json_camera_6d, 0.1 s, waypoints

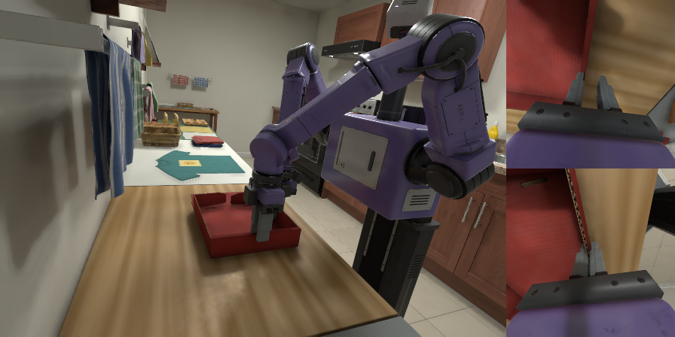R 70 142 817, -10 95 31, 93 -2 37, 6. L 16 150 621, -11 95 30, 35 32 -88, 27. Base. Camera 393, 11 -95 -30
{"right": {"position": [0.070, 0.142, 0.817], "rotation": [-0.352, -0.322, 0.879, 0.930, -0.016, 0.366], "gripper": 0.006}, "left": {"position": [0.016, 0.150, 0.621], "rotation": [0.929, -0.007, 0.370, 0.352, 0.324, -0.878], "gripper": 0.027}, "base": [0.000, 0.000, 0.000]}

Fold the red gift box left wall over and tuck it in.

{"right": {"position": [0.070, 0.143, 0.817], "rotation": [-0.348, -0.321, 0.881, 0.932, -0.017, 0.362], "gripper": 0.000}, "left": {"position": [0.015, 0.160, 0.624], "rotation": [0.930, -0.013, 0.368, 0.353, 0.316, -0.881], "gripper": 0.027}, "base": [0.000, 0.000, -0.001]}
